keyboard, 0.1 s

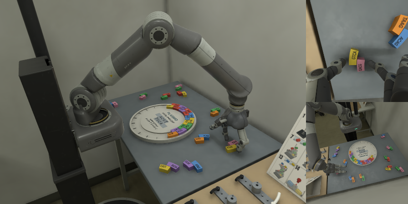R 302 684 846, -1 100 2, -35 -2 94, 64, tips 0 -45 176, 30 124 158, 0 42 178, -30 124 158. Base. Camera 720, -4 47 88, 100 9 0

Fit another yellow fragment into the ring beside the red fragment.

> f2 x9 thumb 0 1 0
